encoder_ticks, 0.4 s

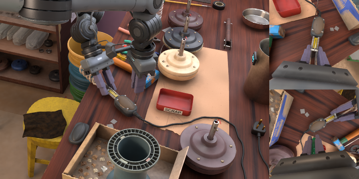R joints 91 -7 -111 59 -72 12 121, 536 46 111, 0 0 -100, -59 81 0, 13. L joints 63 49 -111 117 -8 -43 -95, 431 101 21, 53 -36 -76, -56 -83 0, 25. Torso joints 488. Camera 642 -720 782, -11 74 -66, 97 23 9
3083,1970,783,2717,1228,2179,3427,13,2765,2605,787,3384,1954,1564,968,25,488

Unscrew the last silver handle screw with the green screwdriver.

3098,1962,738,2727,1264,2211,3371,0,2766,2606,789,3385,1948,1564,971,0,487
